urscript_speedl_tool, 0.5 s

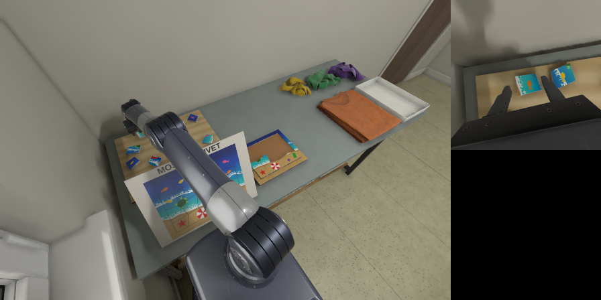R -430 737 687, -26 90 35, 80 0 60, 65. Base. Head -29 53. Camera 1590, 0 80 60, 100 0 0

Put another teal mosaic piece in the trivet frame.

speedl(in_tool([0.000, 0.000, 0.003, 0.00, 0.00, 0.00]), a=5)
rq_move(105)
set_base([0.000, 0.000, 0.000])
set_head([0.00, 0.00])
